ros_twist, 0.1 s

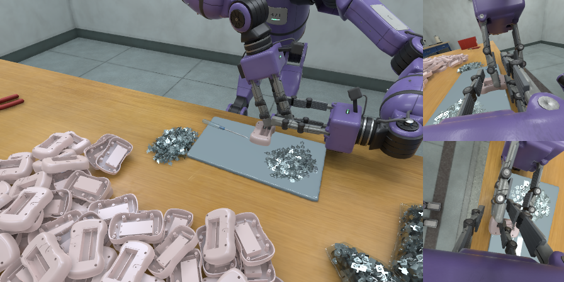R 640 138 810, 5 44 -90, 100 -2 5, 44. L 671 153 821, -7 -99 -8, -100 7 0, 44. Camera 1264 194 1193, -73 -28 -63, -37 93 2

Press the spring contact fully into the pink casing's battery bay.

right_twist: {linear: {x: -0.019, y: 0.002, z: -0.014}, angular: {x: 0.00, y: 0.00, z: 0.00}}
right_gripper: {position: 0.044}
left_twist: {linear: {x: -0.001, y: 0.002, z: 0.000}, angular: {x: 0.00, y: 0.00, z: 0.00}}
left_gripper: {position: 0.044}
